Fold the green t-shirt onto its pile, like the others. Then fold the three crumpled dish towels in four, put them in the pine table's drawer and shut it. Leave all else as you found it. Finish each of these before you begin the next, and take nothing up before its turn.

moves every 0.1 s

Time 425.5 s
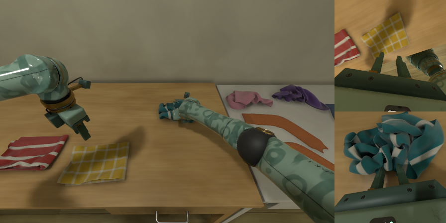C545 R517649386491584554599500517032e555579296 L433598319500600500582500443035e375541274 E500545

R500499500500500500496
hold
hold
R501500499500500500490
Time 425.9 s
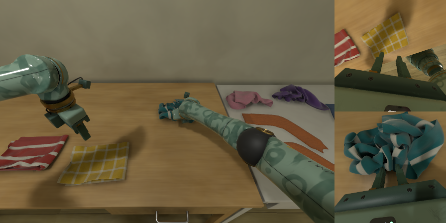C545 R517649386491584554599500517018e554579296 L433598319500600500582500443035e375541274 E500545

R501500499500500500490
R500500500500500500496
R499499500
hold
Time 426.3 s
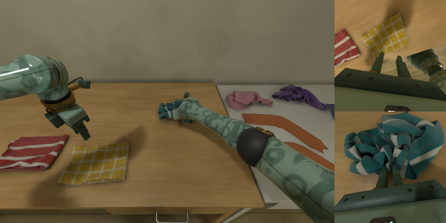C545 R517649386491584554599500517014e554579296 L433598319500600500582500443035e375541274 E500545

hold
R501500500500500500493
R501500500500500500493
R500499499500500500495
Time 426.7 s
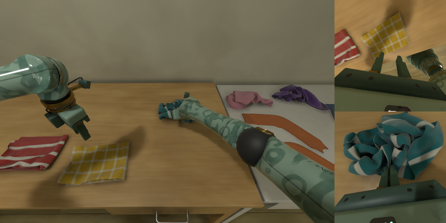C545 R518649386491584554599500517004e554579296 L433598319500600500582500443035e375541274 E500545

R500499499
hold
hold
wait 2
R501486496498500500500
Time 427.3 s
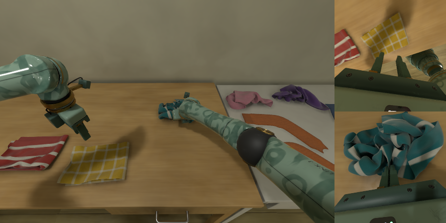C545 R518649385491584553599500517002e555579296 L433598319500600500582500443035e375541274 E500545

R503472492496499500500
R505465490495499499500e530490505
R505464488495499499500e526487505
R505463487495498499500
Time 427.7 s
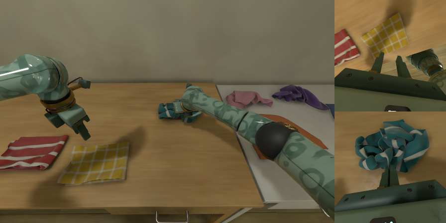C545 R519637382491587549598500518002e566575297 L433598319500600500582500443035e375541274 E500545

R505462486494498499500
R506461485493498499500
R507460484493498499500
R508457482493498499500
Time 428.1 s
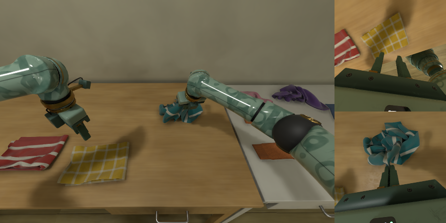C545 R522618374491591540598500522002e575570299 L433598319500600500582500443035e375541274 E500545

R509456479493498498500
R510455477492498498500e517475504
R511454476492498498500e517472504
R511454476492497498500
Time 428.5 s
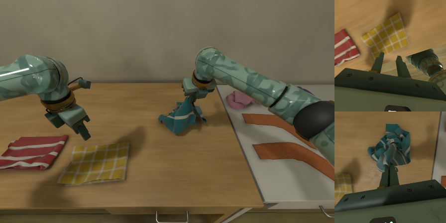C545 R526600365492595531597500525002e583560300 L433598319500600500582500443035e375541274 E500545

R511455476492497498500
R512455475492497498500
R512455475492497498500
R512456475492497498500
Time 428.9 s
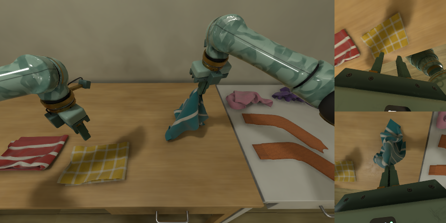C545 R531581355494598520596500529002e589548300 L433598319500600500582500443035e375541274 E500545

R512457476493497498500
R512458476493497498500
R512459477493496498500
R512461477494496498500
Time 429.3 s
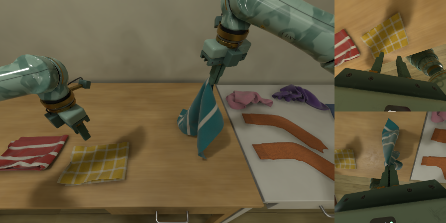C545 R536564345496599511594500534002e594534298 L433598319500600500582500443035e375541274 E500545

R512461477494496497500
R512462477494496497500
R512462477494496498500
R513463478495496498500
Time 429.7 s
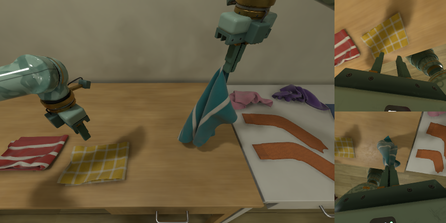C545 R541549335499600504592500539002e597520294 L433598319500600500582500443035e375541274 E500545

R512466479495496498500
R508478486
hold
Re500496498
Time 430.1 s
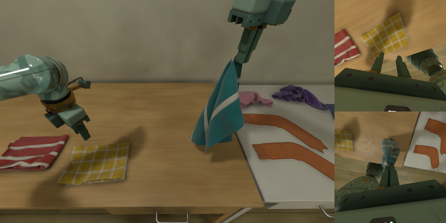C545 R544541331500600500591500542002e598512290 L433598319500600500582500443035e375541275 E500545

hold
hold
hold
hold
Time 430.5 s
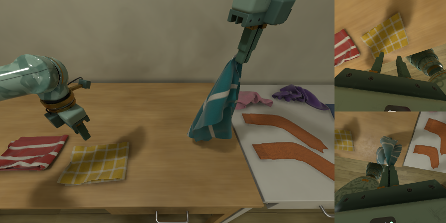C545 R544541331500600500591500542002e598511289 L433598319500600500582500443035e375541274 E500545

hold
hold
hold
hold
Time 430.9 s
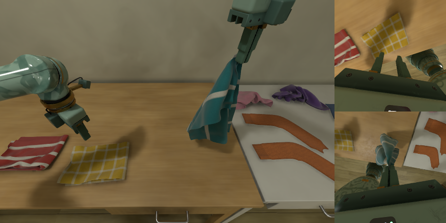C545 R544541331500600500591500541002e598511289 L433598319500600500582500443035e375541274 E500545

hold
hold
hold
hold
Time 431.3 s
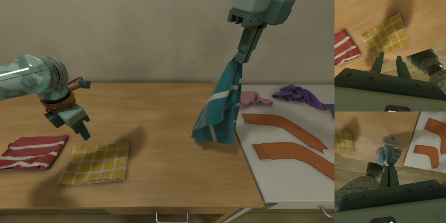C545 R544541331500600500591500541002e598511289 L433598319500600500582500443035e375541274 E500545

hold
hold
hold
hold
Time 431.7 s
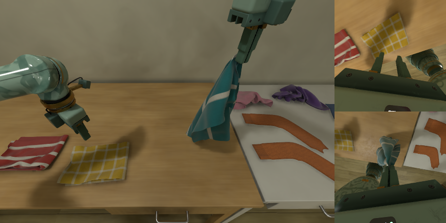C545 R544541331500600500591500541002e598511289 L433598319500600500582500443035e375541274 E500545

hold
hold
hold
hold
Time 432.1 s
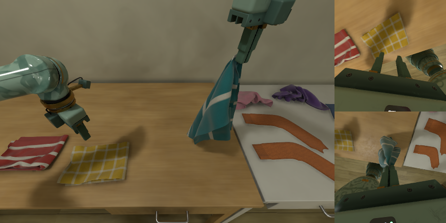C545 R544541331500600500591500541002e598511289 L433598319500600500582500443035e375541274 E500545

hold
hold
hold
hold
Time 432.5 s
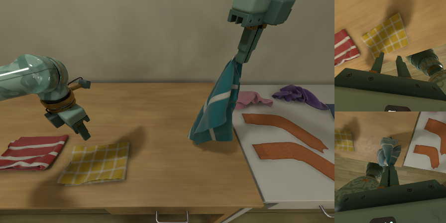C545 R544541331500600500591500541002e598511289 L433598319500600500582500443035e375541274 E500545

hold
hold
hold
hold
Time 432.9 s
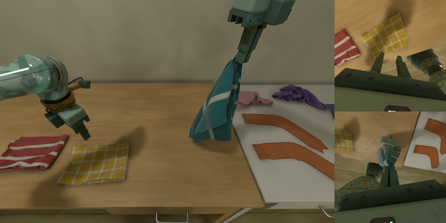C545 R544541331500600500591500541002e598511289 L433598319500600500582500443035e375541274 E500545

hold
hold
hold
hold
